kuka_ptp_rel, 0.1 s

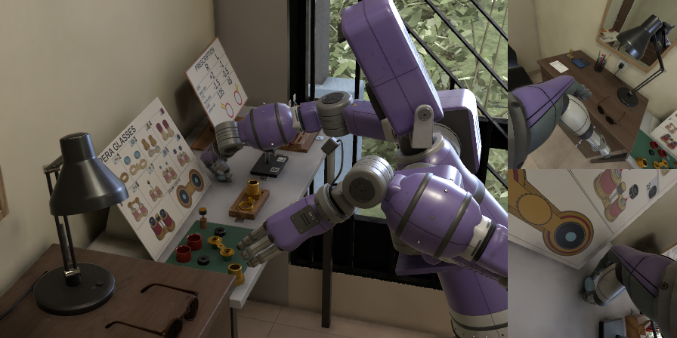R joints 105 39 -95 52 44 -65 48, 661 -438 15, -19 -39 -90, 90 -44 0, 16, tips 14 25 125, 14 68 126, 7 43 68, -10 42 59. L joints 102 138 -38 134 121 -61 81, 296 363 382, 48 -57 -67, -62 -76 20, 96, tips 15 12 123, 21 -106 124, 4 -106 125, -13 -107 122. Torso joints 418. Base. Camera -33 1544 1169, 25 -84 -48, -96 -28 -2

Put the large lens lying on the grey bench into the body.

R: PTP_REL {A1 0.66, A2 0.79, A3 0.23, A4 1.48, A5 0.00, A6 -1.00, A7 -0.10}
R: GRIP(0.9)
L: PTP_REL {A1 0.09, A2 0.05, A3 -0.06, A4 0.00, A5 0.04, A6 -0.03, A7 -0.07}
